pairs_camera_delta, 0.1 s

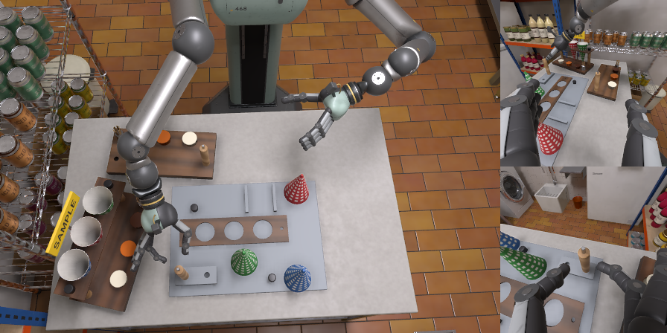R -202 229 1090, 27 91 31, -93 33 -14, 41, tips 0 -30 145, 23 103 129, 0 29 146, -23 102 129. L 127 -125 1132, -89 43 18, -31 -84 45, 126, tips 0 76 145, 23 -74 147, 0 -74 147, -23 -74 147. Base. Camera 1255, 1 -39 -92

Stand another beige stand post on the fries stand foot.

R: position x=-1 y=+5 z=+13 rotation rx=+0.3 ry=+0.2 rz=+1.0 grip=+1 thumb thumb_x=+0 thumb_y=-1 thumb_z=+0 index index_x=+0 index_y=+0 index_z=-1 middle middle_x=+0 middle_y=+0 middle_z=+0 ring ring_x=+0 ring_y=-1 ring_z=+1 | L: position x=+0 y=+0 z=+0 rotation rx=+0.0 ry=+0.1 rz=+0.0 | base forward=+0 left=+0 turn_left=+0.0
